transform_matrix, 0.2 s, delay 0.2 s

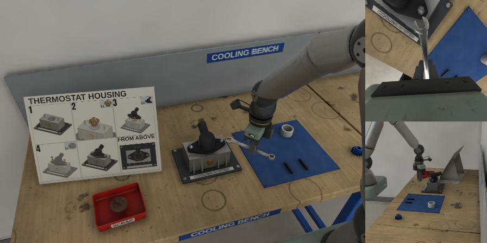R 428 86 965, -1 0 -100, 67 -74 0, 12. Camera -142 477 1657, 73 -19 -66, -26 -96 -1
matrix: 0.744 0.668 -0.006 0.428 0.668 -0.744 -0.001 0.086 -0.005 -0.004 -1.000 0.965; gripper: 0.012

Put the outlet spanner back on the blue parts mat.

matrix: 0.122 0.993 -0.003 0.427 0.993 -0.122 -0.004 0.043 -0.004 -0.003 -1.000 0.966; gripper: 0.000
